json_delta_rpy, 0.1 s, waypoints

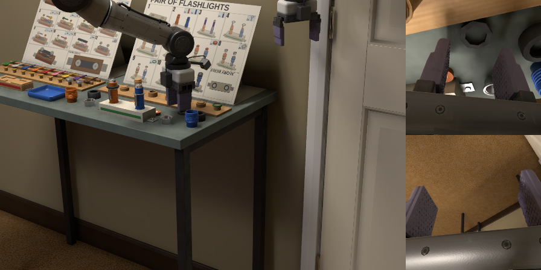R 103 -250 207, 0 -3 -100, 4 -100 3, 94. L 183 64 33, 0 1 -100, -97 -23 0, 50. Base. Camera -1505 541 609, 89 -29 -36, -31 -95 -1

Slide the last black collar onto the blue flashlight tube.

{"right": {"position": {"x": 0.1, "y": 0.1, "z": 0.0}, "rotation": {"roll": 0.7, "pitch": -0.2, "yaw": 0.1}}, "left": {"position": {"x": 0.6, "y": -0.4, "z": -8.9}, "rotation": {"roll": 0.0, "pitch": 0.0, "yaw": 0.1}}, "base": {"forward": -0.1, "left": 0.0, "turn_left": 0.0}}
